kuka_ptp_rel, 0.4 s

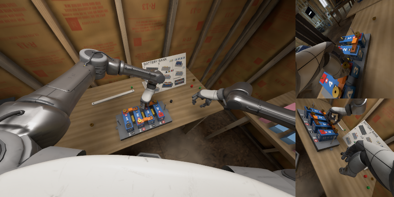R joints 24 77 -46 127 70 -41 -5, 506 -301 193, 1 0 -100, 55 83 1, 29, tips 15 28 134, 26 73 135, 7 73 135, -11 44 71. L joints 77 24 -94 85 111 -89 -129, 513 60 124, -1 0 -100, 94 -35 -1, 24, tips 15 -31 133, 25 -68 135, 6 -73 134, -12 -47 60. Torso joints 924. Base. Head 5 55. Camera 128 4 761, 57 5 -82, 9 -100 0

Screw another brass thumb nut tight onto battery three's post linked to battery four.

R: PTP_REL {A1 0.09, A2 -0.13, A3 -0.03, A4 0.04, A5 -0.18, A6 -0.18, A7 0.20}
R: GRIP(28.5)
L: PTP_REL {A1 -2.46, A2 4.19, A3 3.28, A4 0.74, A5 3.37, A6 6.60, A7 13.01}
L: GRIP(17.4)
L: SET_thumb({thumb_x -0.1, thumb_y -8.7, thumb_z -1.9})
L: SET_index({index_x -0.1, index_y 1.2, index_z -1.2})
L: SET_middle({middle_x 1.0, middle_y 4.2, middle_z -1.0})
L: SET_ring({ring_x 1.0, ring_y 3.1, ring_z 9.0})
